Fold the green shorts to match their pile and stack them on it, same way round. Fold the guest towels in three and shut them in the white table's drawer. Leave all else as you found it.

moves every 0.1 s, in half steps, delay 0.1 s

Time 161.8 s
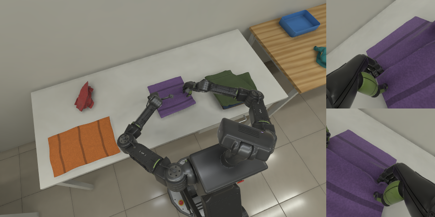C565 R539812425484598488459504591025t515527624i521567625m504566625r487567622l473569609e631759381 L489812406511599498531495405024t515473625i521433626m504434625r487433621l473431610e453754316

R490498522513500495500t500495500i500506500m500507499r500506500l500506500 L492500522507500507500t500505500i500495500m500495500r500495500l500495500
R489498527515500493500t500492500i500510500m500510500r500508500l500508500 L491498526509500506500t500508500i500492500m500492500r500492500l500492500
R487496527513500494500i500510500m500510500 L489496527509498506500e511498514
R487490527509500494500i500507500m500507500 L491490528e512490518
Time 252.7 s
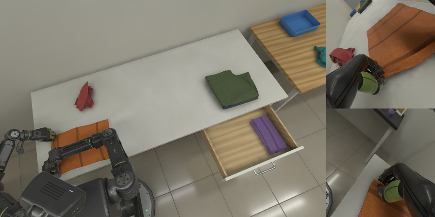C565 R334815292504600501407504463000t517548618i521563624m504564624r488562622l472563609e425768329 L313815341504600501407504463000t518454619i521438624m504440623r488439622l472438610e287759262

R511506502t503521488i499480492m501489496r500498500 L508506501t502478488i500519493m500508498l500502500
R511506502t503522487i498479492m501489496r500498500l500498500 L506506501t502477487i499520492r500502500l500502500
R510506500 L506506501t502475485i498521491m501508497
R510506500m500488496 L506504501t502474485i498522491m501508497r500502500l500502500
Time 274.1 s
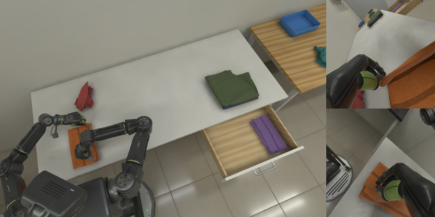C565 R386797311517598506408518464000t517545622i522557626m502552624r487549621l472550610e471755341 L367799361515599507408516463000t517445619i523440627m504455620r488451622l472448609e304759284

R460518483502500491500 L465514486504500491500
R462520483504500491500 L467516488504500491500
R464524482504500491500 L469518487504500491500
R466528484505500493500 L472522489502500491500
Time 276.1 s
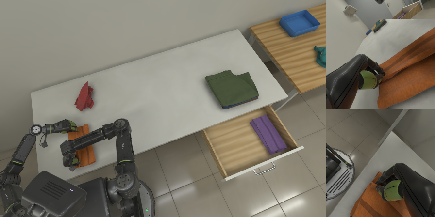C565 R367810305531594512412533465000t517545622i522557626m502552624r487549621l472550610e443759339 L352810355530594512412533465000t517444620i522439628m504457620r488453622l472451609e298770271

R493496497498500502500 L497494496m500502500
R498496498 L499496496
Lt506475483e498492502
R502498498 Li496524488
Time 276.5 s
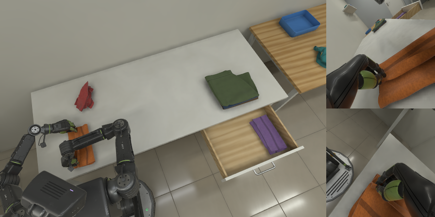C565 R365809304529595511412531465000t517545622i522557626m502552624r487548621l472550610e442759338 L350810354529595512412532465000t514441618i522447626m504458620r488453622l472451609e297770271

hold
hold
hold
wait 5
R504498499499500506500t503530482i498477489m502493496r500502501l500501500 L504496499499500506500t506482488i497518491m501500500r499499500l500498500
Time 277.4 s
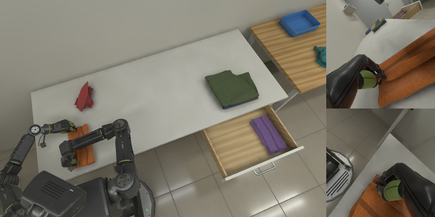C565 R365809304529595511412531465000t517545622i522557626m502552624r487548621l472550610e442759338 L350810354530595511412532465000t514440617i522450625m504457621r488453622l472451609e297769271

R506496499496500511500t501511494i499491495m502503499r500510501l499506500 L504496499496500511500t503502500i498505497m500490503r499489502l498491501
R506496501494500513500t499485502i500509499m501516501r499520501l499519501 L506494501494500513500t501529507i499485501m500477505r499480502l498479501
R506496501494500513500t498474503i500516499m501521501r500521501l500523500 L506494501494500513500t501536507i501477501m499471506r500480500l500479500
R506496501494502513500t498471503i499516499m501519501r501512499 L504496499495500515500t501535508i499480501m499474507r501488499
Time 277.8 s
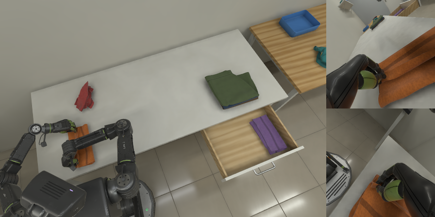C565 R366809304523597509410524464000t516544621i521560626m503558624r487559622l471559610e446761339 L350810354524597509410525464000t515440616i522448624m505457618r487442624l470441610e297767272

R506496499494502513500t499485501i500510500m501509501r501508499l501508499 L504496499495500515500t501536510r501492498l501491499
R504498499496500513500t500496500i500502500m500502500l501503499 L506496499494500513500t498530506i498489501r500494499l501495499
R504496501496500513500 L506496499494500513500m500492501
R506496501494500513500l500501500 L504496499494500513500r500498500l501499500
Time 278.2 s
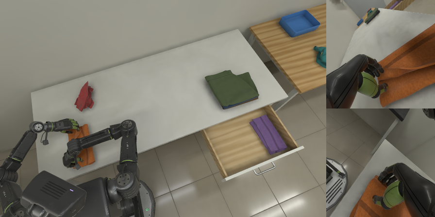C565 R366809304513599505408514464042t515519624i521575625m504575625r487574622l473576609e452763339 L351809354513599505408514464031t515476624i521428625m504431625r487427622l472424609e298763275

R506498499495500515500 L504494499494500513500
R506498499494500513500 L506496499494500513500
R506498499496500513500 L506496499496500513500
hold
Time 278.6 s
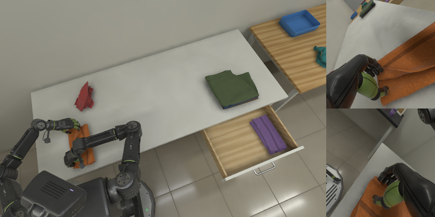C565 R366809304503600501407504463040t515519624i521574625m504575625r487575622l473577609e458766338 L351809354504600501407504463040t515481624i521426626m504426625r487425622l472423609e299760278

R502498500
hold
hold
hold
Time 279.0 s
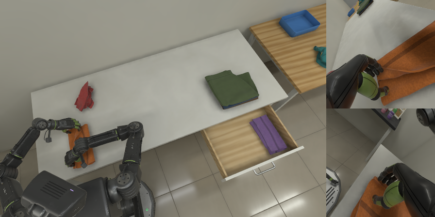C565 R367809304500600501407500463040t515519624i521574625m504575625r487575622l473577609e460767337 L351809354500600500407500463040t515481624i521426626m504426625r487425622l473423609e299759279

L502498500
L504498499
L504498499
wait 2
R495498497498500500500 L495498497500500502500
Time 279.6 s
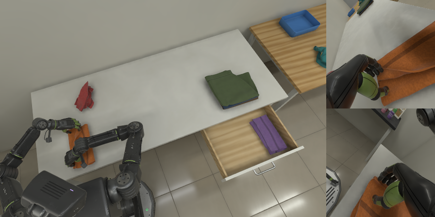C565 R367809304500600501407500463040t515519624i521574625m504575625r487575622l473577609e460767337 L351809355500600500407501463040t515481624i521426626m504426625r487425622l473423609e299759279

R489498494 L488498492
R480498490 L480498490
R475498488 L473498487
R473498487 L469496485
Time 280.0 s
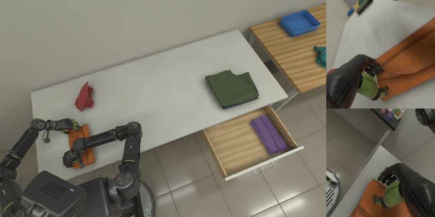C565 R363809303500600500407500463040t515519624i521574625m504575625r487575622l473577609e457768337 L348809353500600500407500463040t515481624i521426626m504426625r487425622l473423609e298759278

R475498488t500497500i500504500m500503500r500504500l500504500 L471496485t500504500i500497500m500496500r500497500l500496500
R478498490 L473496487e488492488
R480494491 L475496486r500497500
R483486495 L477486486t500501500i500499500
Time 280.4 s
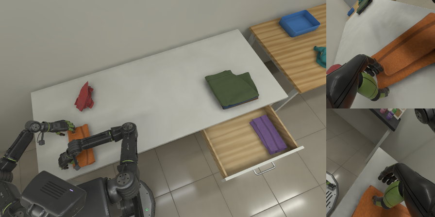C565 R358809301500600500407500463046t515517624i521577625m504577625r487578622l473580609e451768337 L341808351500600500407500463046t515484624i521423626m504423625r487423622l472420609e295759274

R486476501 L481478483
R491470506501500496500 L489470484501500496500
R498470509504500489500 L499470486502500491500
R504474509507500484500 L506472489504500489500
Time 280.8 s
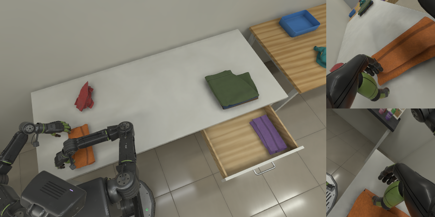C565 R355804302503600500407503463046t515516624i521578625m504578625r487579622l473581609e447765337 L338804347502600501407502463047t515484624i521423626m504422625r487422622l472420609e292757270

R508476513507500484500 L508474490504500489500
R510480512506500487500 L511480492504500489500
R512486510504500491500 L513486494502500491500
R509492504
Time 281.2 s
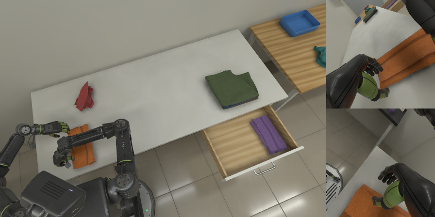C565 R356800304513599505408514464046t515516624i521578625m504578625r487579622l473581609e442759339 L340800346510599504408511463047t515484624i521423626m504422625r487422622l472420609e290757267

hold
hold
hold
R504504499t500498500i500501500m500502500r500501500l500501500 L504502499t500501500i500498500m500499500r500498500l500499500
R506512499 L506510499
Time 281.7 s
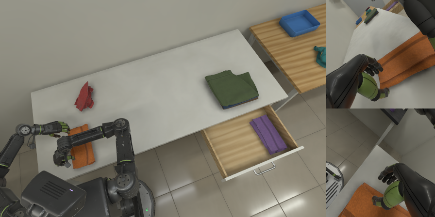C565 R357799305514599505408515464047t515516624i521578625m504578625r487579622l473581609e442758339 L340799346511599504408512463047t515484624i521423626m504422625r487422622l472420609e289757267

R508520501 L510520500r500499500l500499500
R509526502 L510526500
R511532502 L511530502
R511534502 L513532502
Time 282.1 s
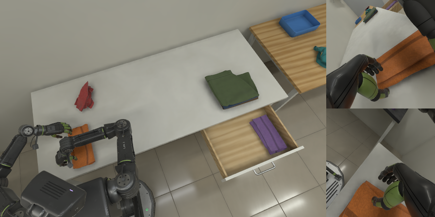C565 R358804305514599505408515464050t515515624i521579625m504579625r487579622l473581609e444760338 L341804346511599504408512463049t515485624i521421626m504421625r487420622l472419609e290759267

R511532502500500502500 L513532502
R511530502 L511528502e505506503
R508522501 L508520501502500500500e505508503
R506514501 L506514499e504508501
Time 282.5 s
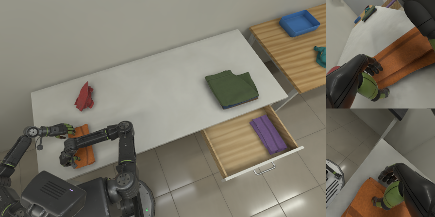C565 R360811306514599505408515464050t515515624i521579625m504579625r487579622l473581609e447764338 L343811347511599504408512463049t515485624i521421626m504421625r487420622l472419609e292762268

R504506499 L504506499
hold
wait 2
R502498500 L502500500
R502502500 L502502500
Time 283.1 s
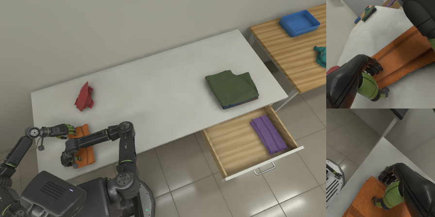C565 R360813306513599505408515464050t515515624i521579625m504579625r487579622l473581609e448765337 L344813347511599505408512463049t515485624i521421626m504421625r487420622l472419609e292763268

R502504500 L504502499
R504504499 L504502499
R504504499 L504504499
R504504499 L502504500
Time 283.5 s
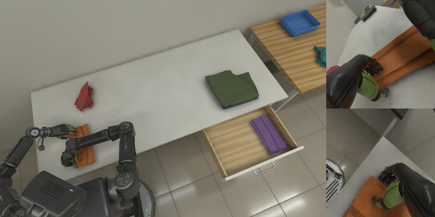C565 R360814306513599505408514464049t515515624i521579625m504579625r487579622l473581609e448766337 L344813347511599505408512463049t515485624i521421626m504421625r487420622l472419609e293764268

R504504499 L502502498
R504504499t501499500 L502502498m501499500
Ri500501500
Ri500501501m500500501 L502502500
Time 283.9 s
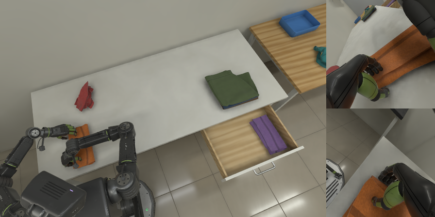C565 R360814306513599505408514464049t515515624i521578625m504579625r487579622l473581609e448766337 L344814347511599505408512463049t515485624i521421626m504421625r487420622l472419609e293764268

hold
L504502499
Ri500502500
Rt501499501 Lm500499500
Ri500503500 Lt501500500
Rm500501500
hold
Rt500504500i500498500m500499500r500494500l500494500 Lt501496500i500502500m500500501r500506500l500506500
R506504501t501513498i500493499m500496499 L506504499t501485498i500508499m500503500
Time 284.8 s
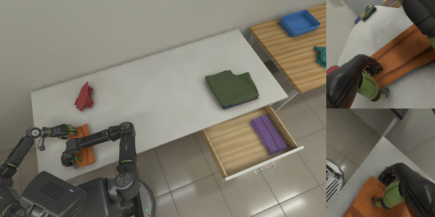C565 R360814306513599505408514464050t515514625i521579626m504579625r487579622l473581609e448766337 L344814347511599505408512463050t515486624i521421626m504421625r487420622l472419609e293764268

R509504502502500498500t502524495i500487498m500493499 L508504501500500498500t502475495i500513498m500506499
R511504502t503537488i500480496m500489498r500496500l500497500 L506502501t503464488i499521495m500511497r500504500l500503500
R508502501501500496500t504537484i499479494m500487497r500495500l500495500 L506502499t503466485i499523494m500513497r500506500l500505500
R506502499501500496500t502522491i499486496m500489498r500493500l500493500 L506502499502500498500t502482493i500516496m500510499r500507500l500507500
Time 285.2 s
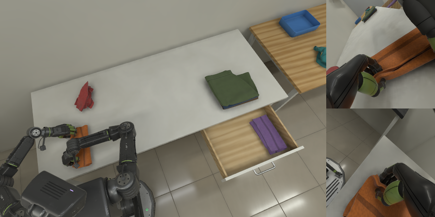C565 R362814307514599506408515464011t516541619i521564623m504569624r487572622l473574609e448766337 L345815347513599505408514464008t517456618i521434623m504431623r487428622l472426609e293765268

R506502499501500496500t501510497i500490498r500493500l500493500 L506502501t501493498i500512498r500506500l500507500
R508504501501500496500t501504499i500492499m500496500r500494500l500494500 L504504501502500498500t500498500i500509498m500504500r500506500l500506500
R510504500503500493500t500503500i500492499m501496500r500495500l500495500 L506504501501500496500t499500501i499508498m500504500r500506500l500505500
R510504500503500493500t500500501i500495499r500496500l500496500 L506504501501500496500t499504502i500506499m500502500l500504500
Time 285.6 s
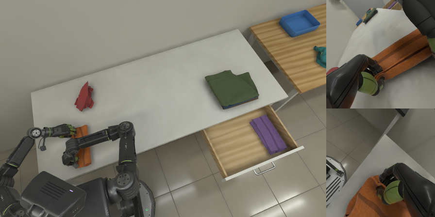C565 R362814307517598507409518464008t516541620i521563624m504565624r487564622l473566609e448765337 L346815348515599506408516464005t517456619i521436624m504435624r487436622l472434609e294765268

R510504500503500493500t501508498i500491498m500495499r500496499l500497500 L507504503501500496500t500496500i500509498m500504500
R509504502502500491500 L507504503501500496500t500494499i500509498r500502500
R509504502502498489500t502519492i500486496m500493498l500499500 L508504501503500493500t501483493i499514495m500506498r500502500l500501500
R508504501504498489500t504527486i499481493m501491497r500498500l500499500 L506504501502500491500t502477488i499519493m500509497r500502500l500502500
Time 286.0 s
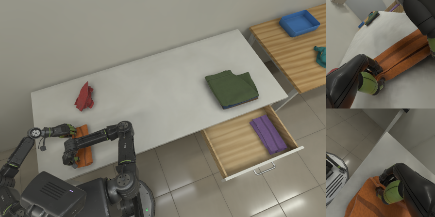C565 R363814308522597509410524464008t516540621i521562624m504563624r487561622l473562609e446764338 L347814348519598508409520464004t517457620i521437625m504437624r487439622l472437609e294767268

R508502501506500489500t504529484i499481492m501490496r500497500l500498500 L506504501502498491500t503475486i499521492m500510496r500502500
R508502501506500487500t504530484i499480492m500489497r500496500l500498500 L506502501504500489500t503475486
R508504501504500487500l500498500 L506502501506500489500t503474485i498522491m501510496r500502500l501502500
R508504501t504531483i500479492m501489496r500497499l500498500 L506504501506500487500t503474485i498523491m501511496r500502500
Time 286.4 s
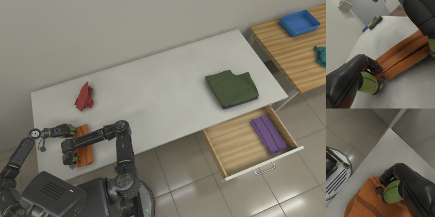C565 R365814308530595512412532465005t516541621i519561624m504561624r487559622l473560609e442762338 L348814348527596510411529465002t517455620i522437625m504438624r487441622l472439609e294769267

R508504501502500498500i501478491m501488495r501496499l500498500 L504502501504500491500l500502500
R508502499t505532482l500498500 L504502501t503474485i500524490r500502500
Lt503473485i499525490m500511496l500501500
L504504499l500501500
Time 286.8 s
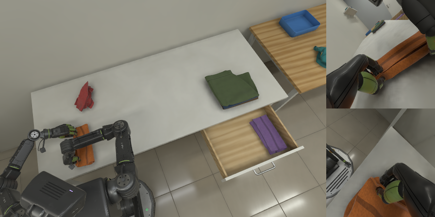C565 R365814308532594513413534465005t515540622i517560624m503560624r487558622l473558609e442761338 L349814349531594513412534466002t518455620i523438626m504439625r487443622l472442609e295771265

Ri503478491 Lt502473484m500512495r500502500l500502500
R504504499 Lt503472483i498526489m501512495
Rr500497499l500499500
Rt503534481m501488495r500496499
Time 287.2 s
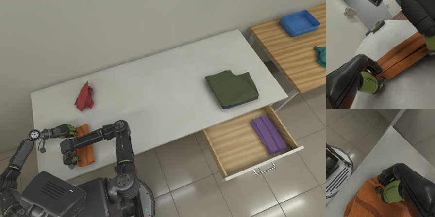C565 R365814309532594513413534466005t517540622i526558625m504560624r488558622l473557609e442761338 L349814349532594513412534466001t516454620i518437626m503440625r487444622l472443609e295771265

hold
Rl500499500
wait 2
R506492497 L504492501
R508478499m501487495 L506478501
R511462502 L508462501
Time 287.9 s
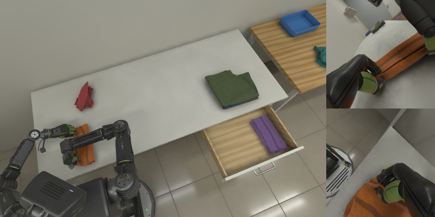C565 R365813309532594513413535466005t517540622i527558625m504560625r487557622l473556610e441761338 L349813349532594513412534466001t516455620i516437626m503440625r487445622l472444609e295771265

R513448504i493479491r500496499l500499500 L513446502500498500500m501511495r500501500
R517438505498500502500t503535480 L517436505498498502500
R521436506497500507500 L521434506497500505500
R524436510498500509500t503536480m500486494l500499500 L526436509497500507500
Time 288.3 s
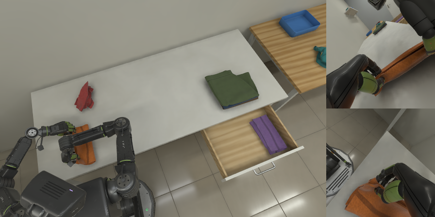C565 R368802310531594512412533465004t518539622i528557625m505560625r487556622l473555610e444756340 L352802349530594512412533465001t516455620i516437626m503441625r487445622l472444609e293767266

R527436511497500507500r501497499 L526436509498500509500
R526436509497500507500i492479491 L526434509498500509500l500501500e501458528
R523436506497500507500t503537479r500496499l500499500 L524436508498500509500
R519438505497500507500i494477489r500496499 L519438505497500507500m502511495
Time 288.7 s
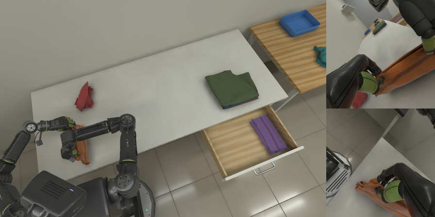C565 R373789312525596510410527465004t516540623i522559626m505560626r487555622l473554610e451751342 L357789352525596510410527465001t516455620i516437626m503441625r487446622l472444609e294760272

R515444505i500475489m500485494 L517442503497500505500
R513456504498500502500 L513454504499500504500
R509468502498500502500l500499500 L509468502t504471483i503526489
R504482499i500475488r501497499 L504484499
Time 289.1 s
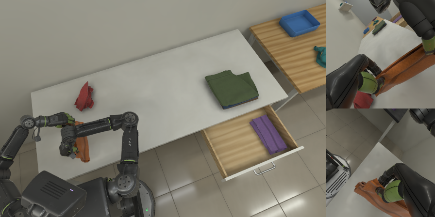C565 R376778313521597509410523464004t514540623i519559626m503559626r487554622l473554610e455746343 L360779353521597509409523465001t517455620i517437626m504441625r487446622l472445609e295753277

Rm502485493 Li500527489m500512495r500501499
L502498498t499470482
Rt506537478r500497499 Lr500501500
Lt502469482r500501500l500501500
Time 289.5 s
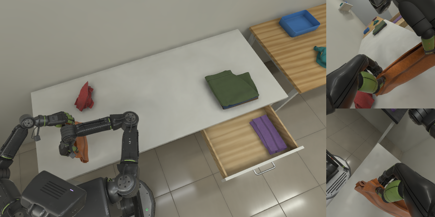C565 R376777313521597508410523464004t515540623i521558626m503559626r487553622l473553610e455745343 L360777353521597509409523464000t519455621i519438626m504443624r487447621l472445609e295752277

Li501528489m501510496
Li501528488
Li501529488m501511495r500501500l500501500
Lt502468481
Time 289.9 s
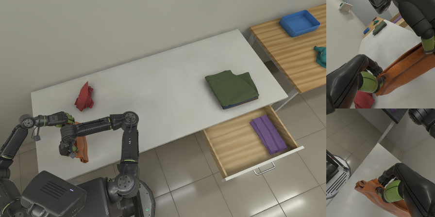C565 R376777313521597508410523464004t515540623i521558626m503559626r487553622l473553610e455745343 L360778353521597509409523465000t519455621i520437627m504443625r487447621l472445609e295752277

Lr500501500
Li500529487r500501500l501501500
Lt502468480i500530487m501512494
Lr500501500
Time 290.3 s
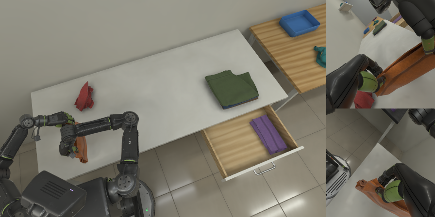C565 R376777313521597508410523464004t515540623i521558626m503559626r487553622l473553610e455745343 L360778353521597509409523464000t519455622i520437627m504443625r487448622l472447609e295752277

hold
hold
hold
hold
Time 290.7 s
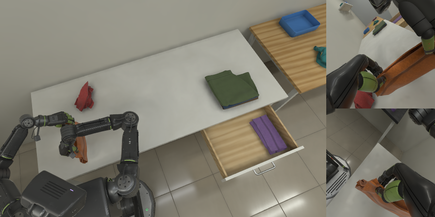C565 R376777313521597508410523464004t515540623i521558626m503559626r487553622l473553610e455745343 L360778353521597509409523464000t519455622i520437627m504443625r487449622l473447609e295752277

hold
hold
hold
hold
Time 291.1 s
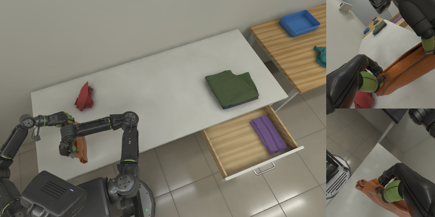C565 R376777313521597508410523464004t515540623i521558626m503559626r487553622l473553610e455745343 L360778353521597509409523464000t519455622i520437627m504443625r487449622l473447609e295752277

hold
hold
B500499500
B499495500
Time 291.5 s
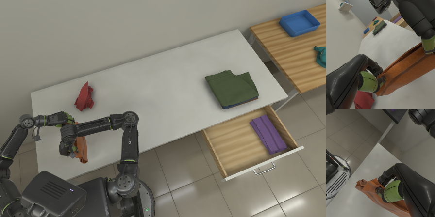C565 R376777313521597508410523464004t515540623i521558626m503559626r487553622l473553610e455745343 L360778353521597509409523464000t519455622i520437627m504443625r487449622l473447609e295752277

R504498499 B497491500
B496486500
B495482500
B494478500
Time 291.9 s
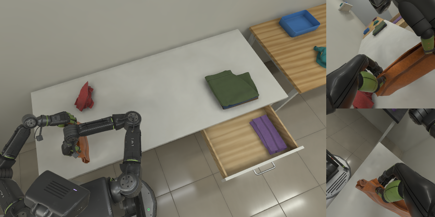C565 R380777313522597509410523464004t515540623i521558626m503559626r487553622l473553610e459745343 L364778353521597509409523464000t519455622i520437627m504443625r487449622l473447609e299752277

B492474500
B491470500
B491466500
B490462500
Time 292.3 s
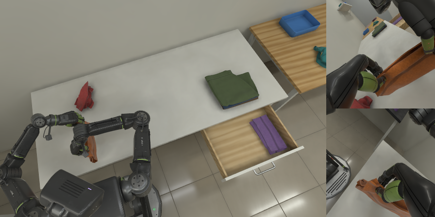C565 R392777314522597508410523464004t515540623i521558626m503559626r487553622l473553610e470745344 L376778353521597509409523464000t519455622i520437627m504443625r487449622l473447609e310752278

B488458500
B487454500
B486451500
B486448500
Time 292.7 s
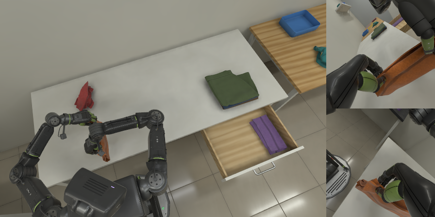C565 R412777315522597508410523464004t515540623i521558626m503559626r487553622l473553610e488745345 L396778355521597509409523464000t519455622i520437627m504443625r487449622l473447609e328752279

B485446500
B484443500
B483440500
B482437500
